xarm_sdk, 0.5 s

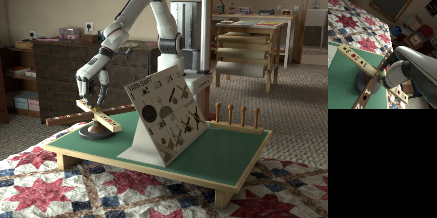R 780 -1 906, -4 1 -100, 90 -43 -4, 5, tips 23 49 175, 23 86 177, 9 64 99, -14 59 88, -31 57 80. Base. Camera 1986 886 1348, -86 -41 -30, -43 90 0
arm.set_servo_cartesian([780.4, -1.4, 905.6, -177.8, 0.1, 64.7])
arm.set_gripper_position(30)
arm.move_thumb(22.8, 48.7, 175.0)
arm.move_index(22.8, 86.1, 176.6)
arm.move_middle(9.0, 63.5, 99.1)
arm.move_ring(-13.9, 58.9, 88.2)
arm.move_little(-31.0, 57.3, 79.7)
base.move(0.0, 0.0, 0.0)

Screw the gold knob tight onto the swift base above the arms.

arm.set_servo_cartesian([778.8, -1.6, 900.2, -177.6, 0.3, 64.6])
arm.set_gripper_position(52)
arm.move_thumb(0.4, 47.6, 176.6)
arm.move_index(43.3, 85.6, 177.6)
arm.move_middle(9.0, 63.4, 99.1)
arm.move_ring(-14.0, 59.0, 88.3)
arm.move_little(-30.7, 57.3, 79.8)
